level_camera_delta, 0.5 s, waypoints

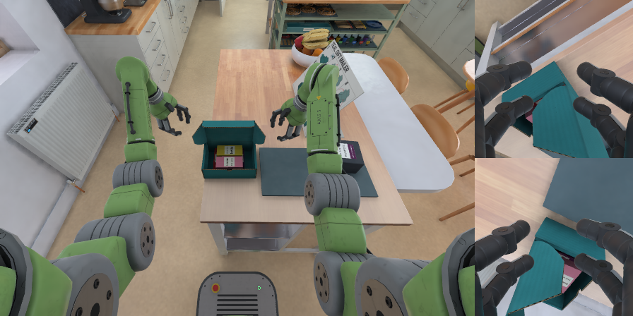R 164 559 519, -25 96 16, 37 24 -90, 40, tips 18 -28 147, 18 28 147, -18 28 147, -18 -28 147. L -225 560 546, 27 96 12, 50 -24 83, 39, tips 18 28 146, 18 -27 146, -18 -27 147, -18 27 147. Base. Head 0 55. Camera 736, 0 82 57, 100 0 0

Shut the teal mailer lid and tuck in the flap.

R474504515500493500498t500502499i500498500m500498500r500503500 L522503493500499500499t500499499i500501499m500502500r500498499 B500500500 E501500
